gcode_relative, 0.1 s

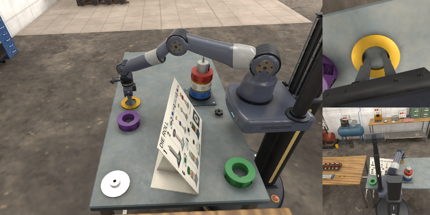R 675 -219 20, -1 1 -100, 9 -100 -1, 30. Base. Camera 495 778 815, 0 -76 -65, -100 3 -4

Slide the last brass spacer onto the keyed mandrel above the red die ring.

G91 G1 X-0.2 Y0.1 Z-0.8 A0.0 B0.0 C0.0 S63.6
